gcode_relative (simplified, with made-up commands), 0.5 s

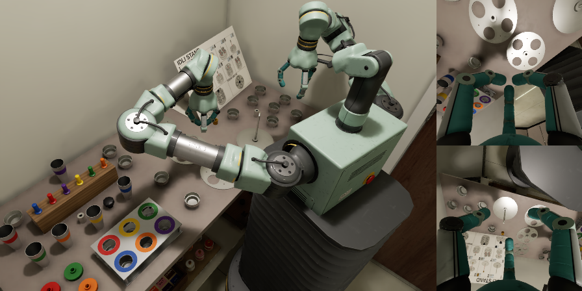R 298 -96 339, 0 0 -100, 0 100 0, 74, tips 0 -45 146, 39 23 147, -39 22 147. L 402 212 229, 0 0 -100, 0 -100 0, 12, tips 0 14 133, 12 -7 133, -12 -7 132. Base. Camera -269 659 969, 55 -43 -72, -58 -82 4

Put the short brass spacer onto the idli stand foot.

T1 G91 G1 X-1.5 Y-1.7 Z0.3 A0.0 B0.0 C0.0 S74.3
T2 G91 G1 X-1.4 Y-1.5 Z0.8 A0.0 B0.0 C0.0 S12.0
M100 (base) 17.1 22.0 -2.3
